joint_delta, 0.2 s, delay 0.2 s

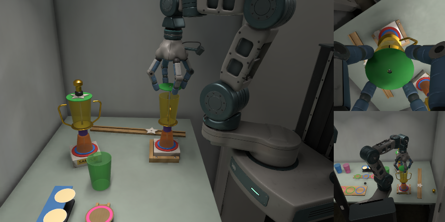R joints 32 26 -24 123 2 81 -61, 311 -270 282, 0 0 -100, 100 2 0, 76, tips 0 -47 157, 48 0 157, 0 48 157, -47 0 157. Torso joints 587. Base. Camera 578 499 553, -29 -86 -41, -95 30 5

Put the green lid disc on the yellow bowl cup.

R499501501515499484501485t500511498i483500496m500481495r518500495
